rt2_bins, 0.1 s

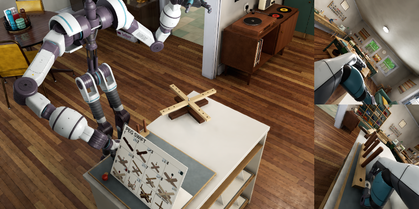R 660 -386 12, 13 -2 -99, 29 96 2, 16, tips 24 32 133, 26 84 135, 8 54 93. L 518 488 561, 68 -72 -12, -73 -68 -2, 119, tips 21 14 152, 30 -130 154, 6 -130 154. Base. Camera 1613 -1043 1329, -54 55 -64, 74 67 -6

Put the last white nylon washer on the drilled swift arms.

0 128 128 128 128 128 128 220 128 128 128 128 127 128 128 128 128 128 128 128 128 128 128 0 128 128 128 128 128 128 128 128 128 128 128 128
